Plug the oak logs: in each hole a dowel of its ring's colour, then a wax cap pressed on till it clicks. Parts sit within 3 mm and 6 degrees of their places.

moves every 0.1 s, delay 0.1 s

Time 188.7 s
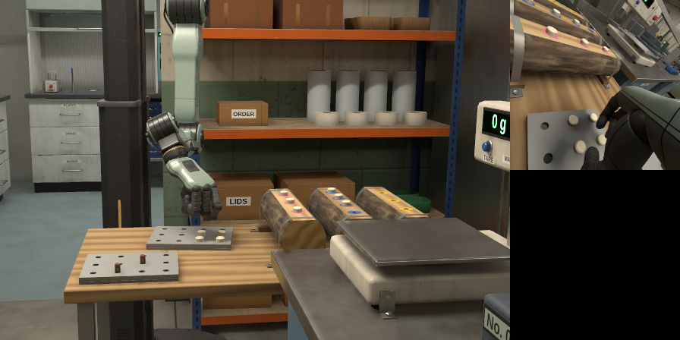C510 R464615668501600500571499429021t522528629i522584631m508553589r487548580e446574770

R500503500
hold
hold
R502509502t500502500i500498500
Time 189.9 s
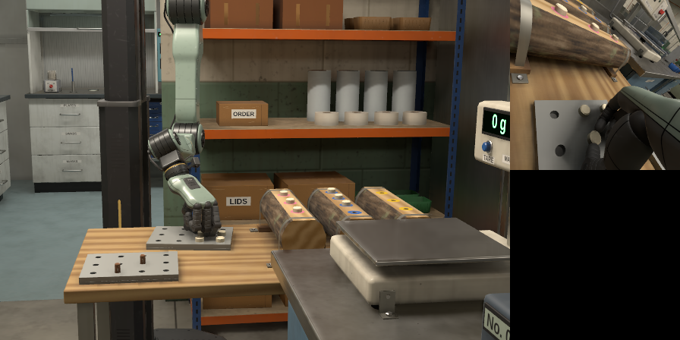C510 R465624669501600500570499429009t522535629i524574630m508552589r487548580e446574772

Rt500500499i500499500
Rt501502499i501498499m500500497r500500497
Rt501502498m500500496r500500496
R500500501t500504499i500497499m500500496
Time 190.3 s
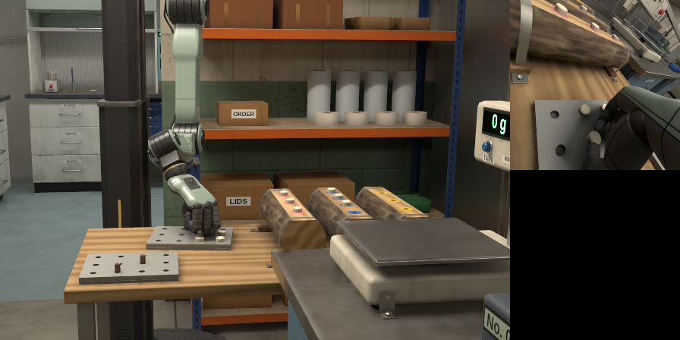C510 R465624669501600500570499429008t523536628i524573630m508553587r487548577e446574772

R500494501t500503499m500500496r500500497
R500486500m500500496r500500497
R503473498t500501500i500498500m500500496r500500497
R508463497m500500498r500501498
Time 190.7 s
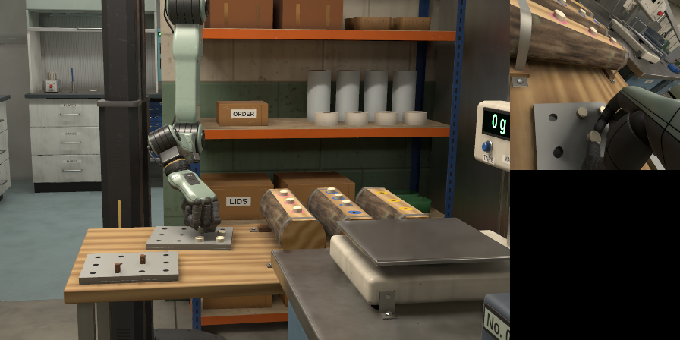C510 R466618669500600500570499429007t522536629i524573630m508553582r487548573e446574772

R517459494
R527460491501501500500t500501499m500500501r500501500
R535465488t500502499i501497498
R540471486t500503499i501496498
